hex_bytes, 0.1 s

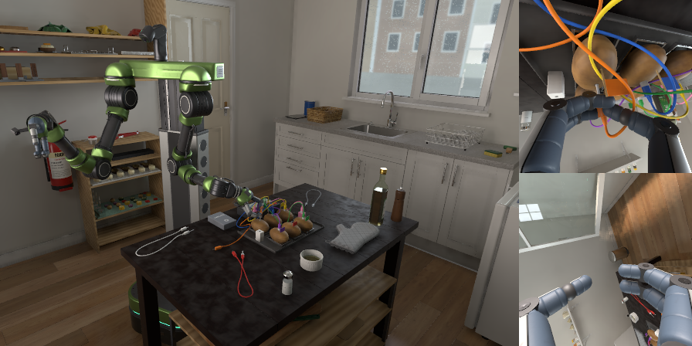R -751 326 1149, 37 52 -77, -17 85 50, 34, tips 0 -26 129, 12 24 131, -12 25 131. L 27 702 1468, 71 66 -25, 52 -25 81, 0, tips 0 5 127, 12 2 126, -12 -14 132. Base. Camera 1549, 1 32 95, 100 -2 0

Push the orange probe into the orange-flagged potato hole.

800800800800800800BBA8008008008008008008008008008237F6823800800800FFF800800800800800800800800800800800800
